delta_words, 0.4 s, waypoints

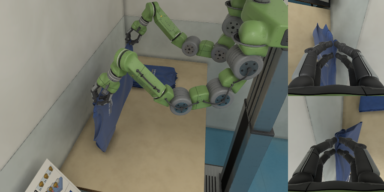R -85 685 1458, -55 83 11, 81 56 -16, 0, tips 18 -4 147, 18 12 146, -18 9 146, -18 -8 147. L -203 684 870, -54 83 11, -82 -56 16, 0, tips 18 1 147, 18 -15 147, -18 -11 147, -18 5 147. Base. Camera 1130, 0 61 79, 100 -1 0

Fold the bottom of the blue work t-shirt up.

R right 42 down 38 near 8 tipnear 1 tipright 6t500528481i500462476m500463475r500538473 L right 43 down 39 near 8 tipnear 1 tipright 6t500474482i500539476m500538475r500464474 B500500500
